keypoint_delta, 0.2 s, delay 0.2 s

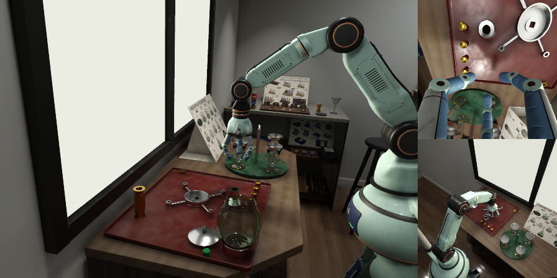R 128 400 1063, 2 100 6, -76 -2 65, 49, tips 0 -33 147, 28 16 147, -28 16 147. Base. Camera 562, 1 31 95, 100 -4 0

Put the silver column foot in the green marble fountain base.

R491543432499499485488502486t500499500i500500500m499501500 B500500500
